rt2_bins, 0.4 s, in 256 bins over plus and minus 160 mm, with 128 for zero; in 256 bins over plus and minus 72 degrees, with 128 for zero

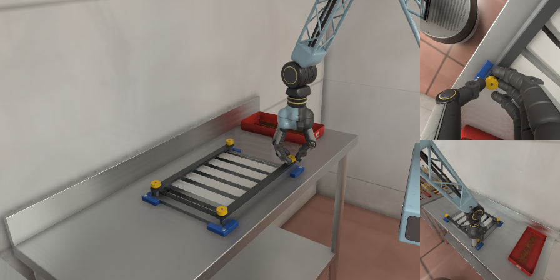R 529 -194 65, 3 2 -100, 92 38 4, 24, tips 0 -21 175, 30 14 175, 0 26 179, -30 15 176. Camera 168 1003 665, 45 -80 -40, -88 -47 -5

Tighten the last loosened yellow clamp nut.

0 128 131 128 128 128 50 240 128 128 128 128 128 128 128 128 128 128 128 128
